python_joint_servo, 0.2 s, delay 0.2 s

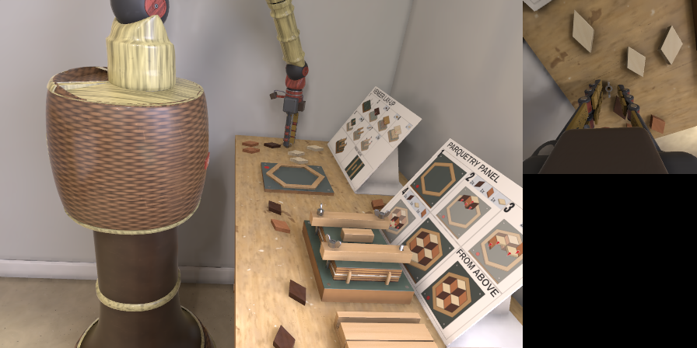R joints -49 44 42 61 -1 32 68, 457 494 35, 1 0 -100, -31 -95 0, 32. Torso joints 395. Base. Camera 326 -933 556, 3 90 -43, 99 2 10
arm.servo_j([-0.860, 0.776, 0.726, 1.062, -0.009, 0.565, 1.181])
arm.gripper.move(0.032)
torso.move(0.395)
base.move(0.000, 0.000, 0.000)

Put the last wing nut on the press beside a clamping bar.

arm.servo_j([-0.860, 0.796, 0.727, 1.050, -0.010, 0.553, 1.182])
